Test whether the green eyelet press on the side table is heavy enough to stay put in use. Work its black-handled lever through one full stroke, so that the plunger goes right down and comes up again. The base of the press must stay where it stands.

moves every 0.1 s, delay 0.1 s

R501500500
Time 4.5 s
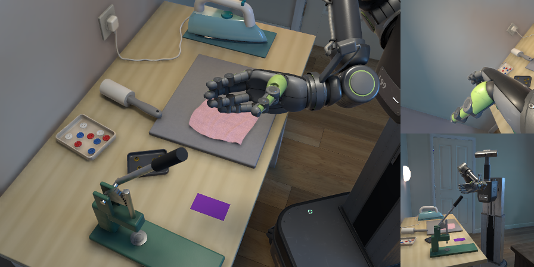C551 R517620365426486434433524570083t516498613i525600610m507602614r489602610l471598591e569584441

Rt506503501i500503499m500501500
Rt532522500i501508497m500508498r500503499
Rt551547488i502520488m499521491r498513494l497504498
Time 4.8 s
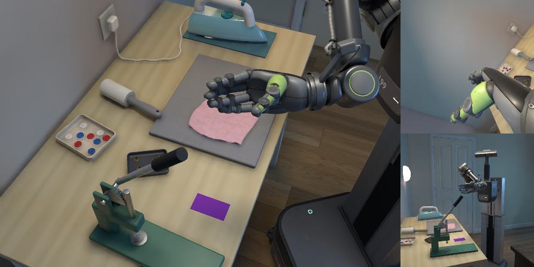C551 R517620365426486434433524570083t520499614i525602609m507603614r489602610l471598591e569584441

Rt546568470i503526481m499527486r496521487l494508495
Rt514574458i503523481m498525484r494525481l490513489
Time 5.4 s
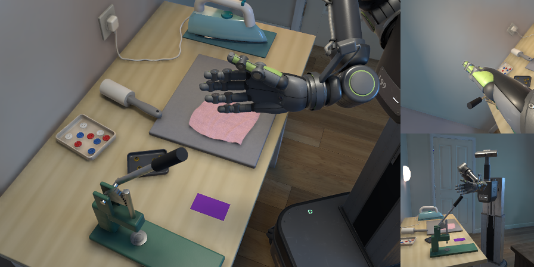C551 R517620365426486434433524570026t560590571i528628591m505636596r483628593l459612578e569584441

R498499499502498502500t495503498r499504496
R495499499505495504500t497502499l499500499
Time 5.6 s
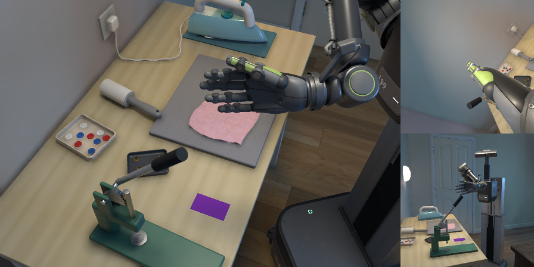C551 R517620365426486434432524570025t556593570i528629591m505640592r483628593l459613577e569584441

R492499500508492506500
R489500499511490508500i500503497r500501499
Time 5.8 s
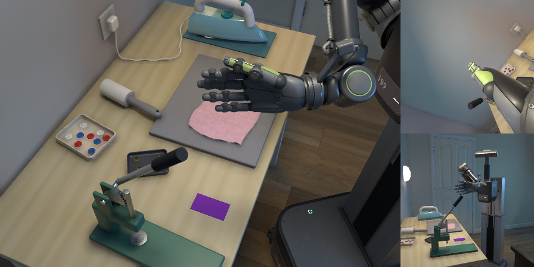C551 R515620365431486428427517567024t554594569i528629590m505641591r482631589l459612577e570584443

R488501498512489509500r500501499
R489500497513488509500
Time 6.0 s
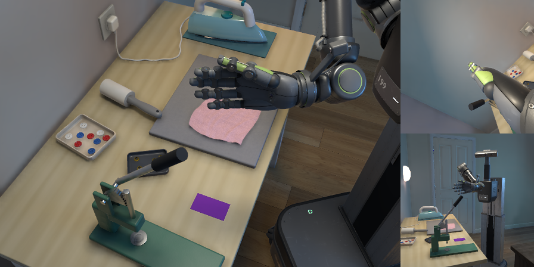C551 R513620365436488424423509563025t554594569i528630589m505641591r482631589l458612577e570583444

R491501496513488509500i500502497
R492501496512488509500i500502497r500501499
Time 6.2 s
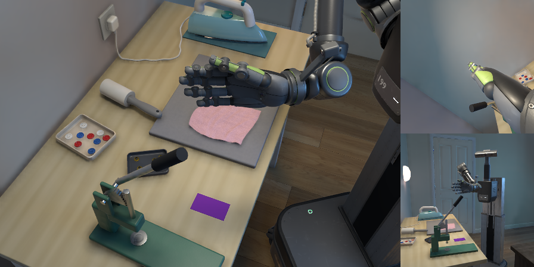C551 R511620364444492417417498556025t554594569i529631588m505641591r482632588l458612576e570583446

R492501495512488509500
R492502495513488509500i500501498
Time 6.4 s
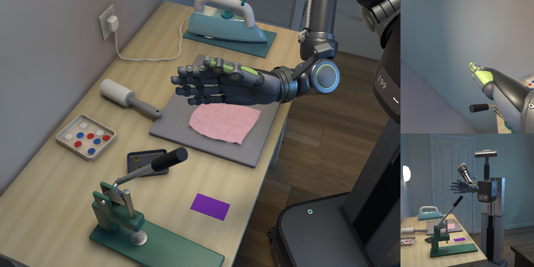C551 R509621363452495412413488548025t554594569i528631588m505641591r482632588l458612576e570583448

R493503494513488509500r500500499
R494503493512488509500
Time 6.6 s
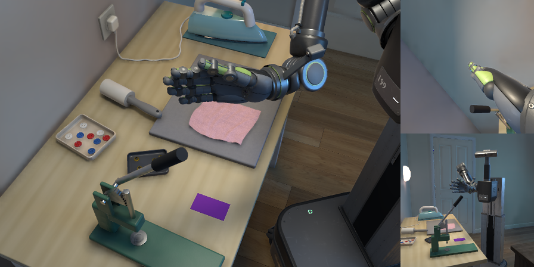C551 R508622361462503407410475536025t554594569i528630589m505641591r482632588l458612576e570583449

R494503492512488509500l500500501
R495504492513488509500
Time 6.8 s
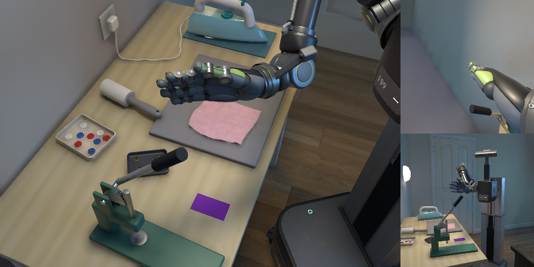C551 R507622360468507405409469528025t554594569i528630589m505641591r482631590l458613576e570583450

R495504492513488509500r500500499
R496504492513488510500
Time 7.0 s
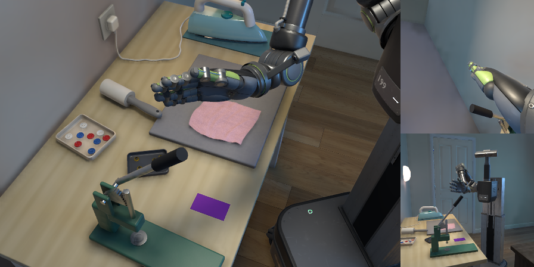C551 R506623358476514404410461517025t554594569i528630589m505641591r482630590l458613577e569584450

R496504491512488509500r500500499
R496504491512488509500r499503496l500500499
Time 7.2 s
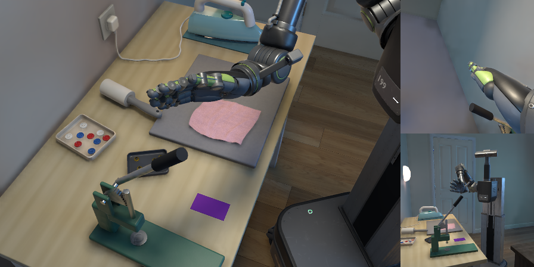C551 R505625357483522404412453505025t554594569i528630589m505641591r482629592l458613577e568585451

R497505490512488509500
R497505490513488510500
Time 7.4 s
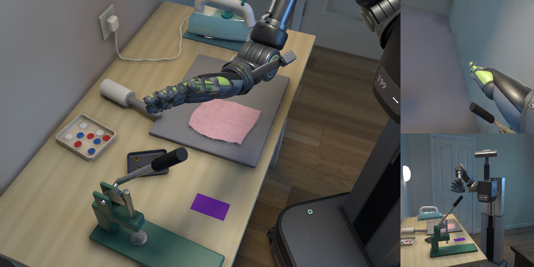C551 R504626355490529405415448493025t554594569i528630589m505641591r482629592l458612577e566586451

R498506490513488510500
R498506491513488510500r500503496
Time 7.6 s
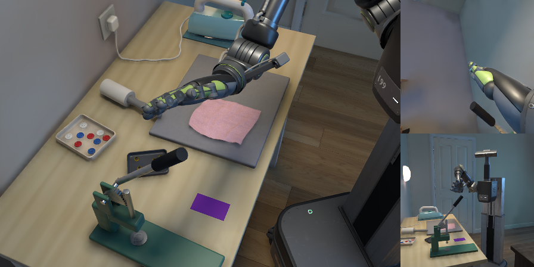C551 R503628353496537407420443481025t554594569i528630589m505641591r482630591l458612577e565588451

R497507491512489509500
R497507490512489509500l500500501e496504488
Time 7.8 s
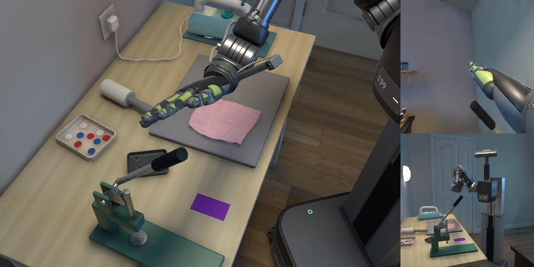C551 R503629351501546411426440469025t554594569i528630589m505641591r482630591l458613576e563589450

R498507489513488509500
R498507490513488509500
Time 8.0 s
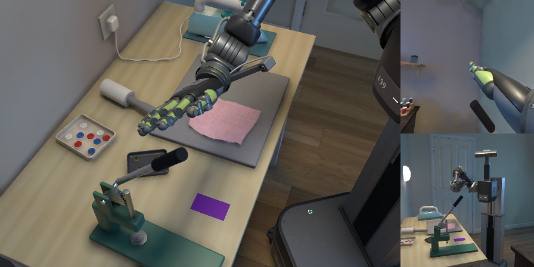C551 R502632349506556417435439454025t554594569i528630589m505641591r482630591l458613577e563590446

R498508490512488509500
R497508490512488510500
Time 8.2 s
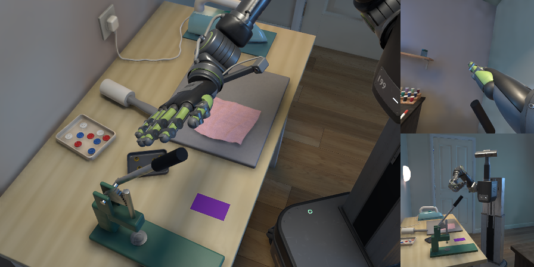C551 R501633347509561422441440446025t554594569i528630589m505641591r482630591l458613577e562591442

R497508490513488510500
R497508491513488509500l500500499
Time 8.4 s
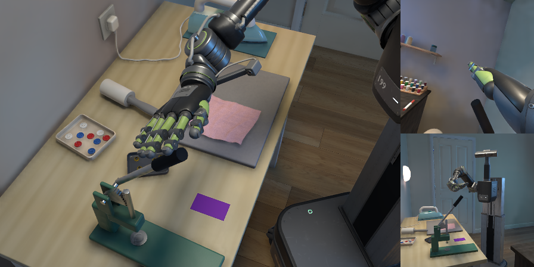C551 R500636345511571430453442434025t554594569i528630589m505641591r482630591l458613577e562592436

R497507492511489508500
R497506494508492507500
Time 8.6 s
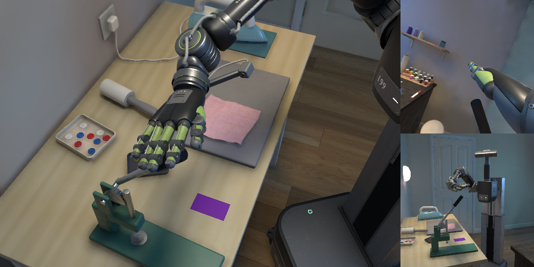C551 R499637344513577438462446425025t554594569i528630589m505641591r482630591l458612577e562595431

R499504496505495504500
hold
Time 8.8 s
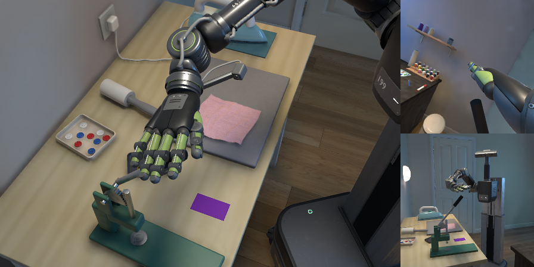C551 R498639343512580441466447422025t554594569i528630589m505641591r482630590l458612577e561596429

hold
hold
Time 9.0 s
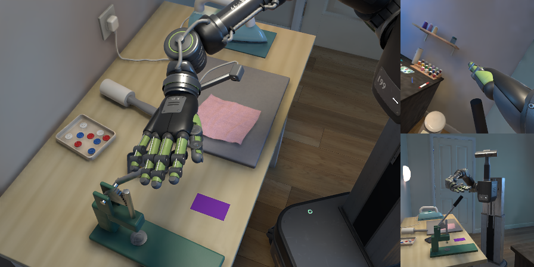C551 R499639343513580442468448421025t554594569i528630589m505641591r482630590l458613576e561597429

hold
hold
R501498500
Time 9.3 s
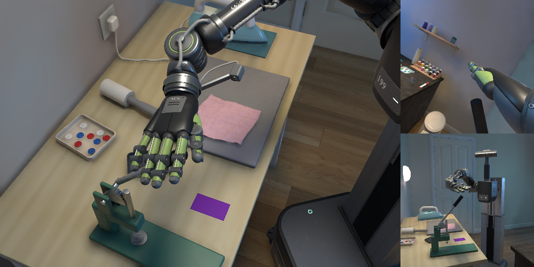C551 R498639343513580442467448421025t554594569i528630589m505641591r482630590l458613576e561596429

hold
R502498500
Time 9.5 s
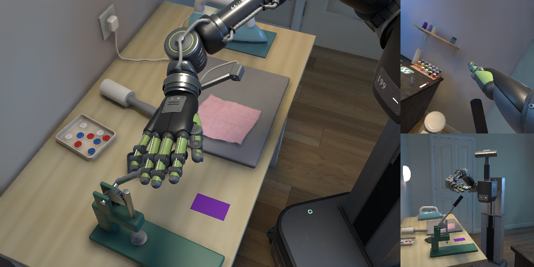C551 R498639343513580442467448421025t554594569i528630589m505641591r482630590l458613576e561596429

hold
hold
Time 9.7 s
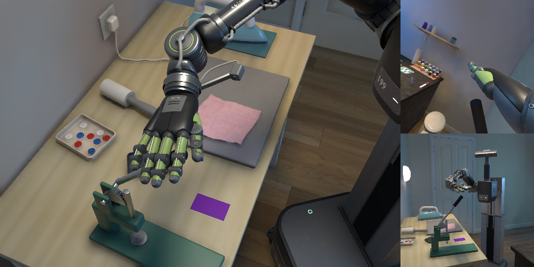C551 R499638343513580442467448421025t554594569i528630589m505641591r482630590l458613576e561596429

R501501499
R504511498
R507521496
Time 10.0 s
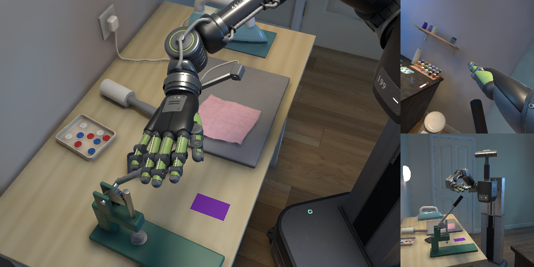C551 R499639343512580441467448421025t554594569i528630589m505641591r482630590l458613576e561597429

R509524495500500501500
R510522495500500502500
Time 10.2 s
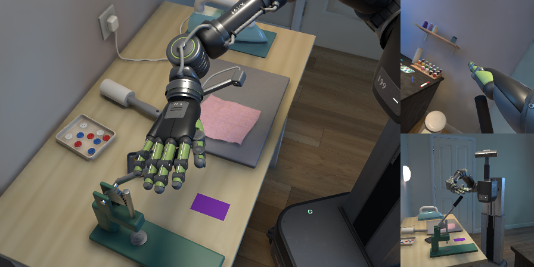C551 R500645341512580441468447421025t554594569i528630589m505641591r482630590l458613576e560597429

R515522493502500503500
R519523491503501505500
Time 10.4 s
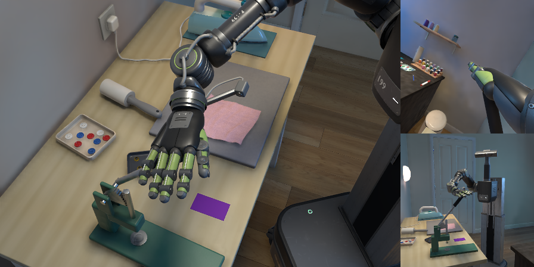C551 R503650340511581442469448421025t554594569i528630589m505641591r482630590l458613576e560597429

R522528489503501507500
R523534489504500508500e496503503
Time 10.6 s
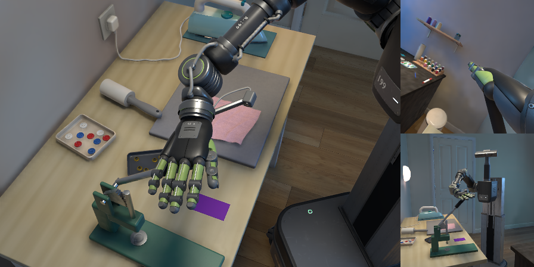C551 R507655338506583444470448420025t554594569i528630589m505641591r482630590l458613576e561597428

R523540489504500508500
R522544490504501509500
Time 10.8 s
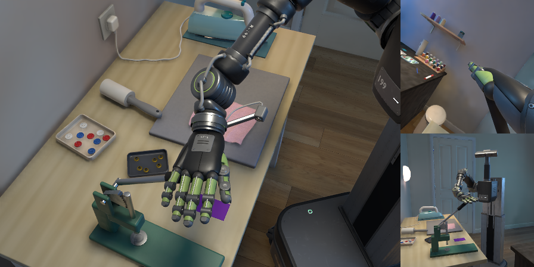C551 R511661336503584446473449419025t554594569i528630589m505641591r482630590l458613576e559598429

R519546491504501509500
R515546493505500509500
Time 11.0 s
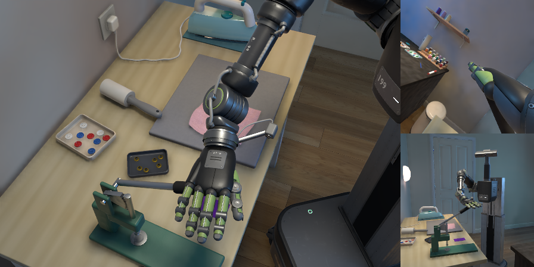C551 R515671334497586449475449417025t554594569i528630589m505641591r482630590l458613576e557602429

R511544495504500509500
R509543496504500508500
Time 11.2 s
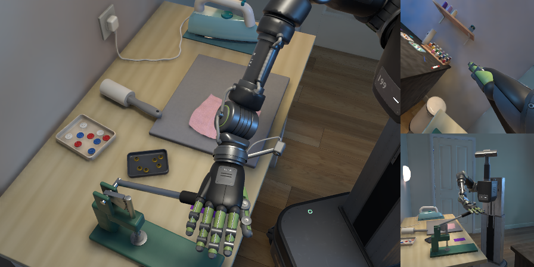C551 R517680333492587452478451416025t554594569i528630589m505641591r482630590l458613576e555606427

R506540498503500507500
R503534498503500507500
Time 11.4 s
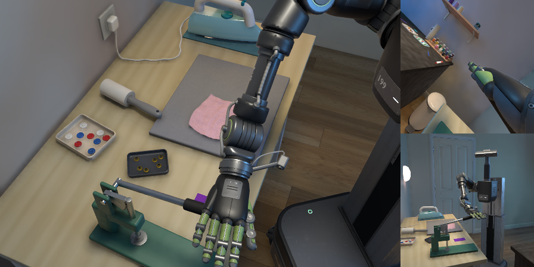C551 R519689332487588454480452414025t554594569i528630589m505641591r482630590l458613576e555611424

R501527499502500506500
R501519500
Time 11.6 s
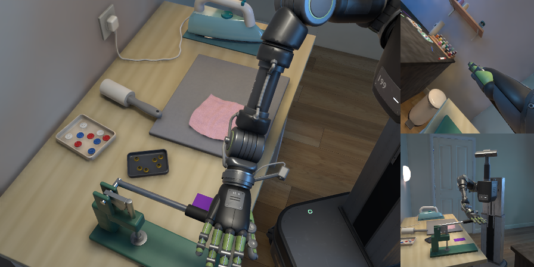C551 R519696332483588456483453413025t554594569i528630589m505641591r482630590l458613576e555614421

R500510500
R501507501501500500500
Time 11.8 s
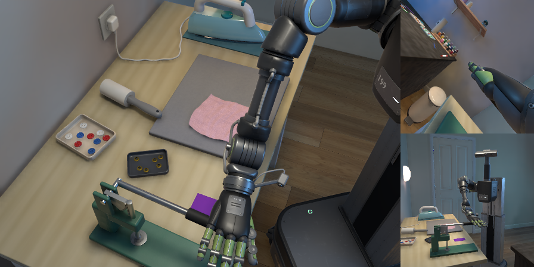C551 R519699332481588456484453413025t554594569i528630589m505641591r482630590l458613576e555615421

hold
R501506500
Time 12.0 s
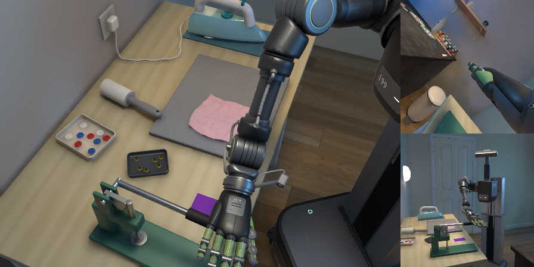C551 R519699332481588457484454413025t554594569i528630589m505641591r482630590l458613576e555615421

hold
R502499500499500498500
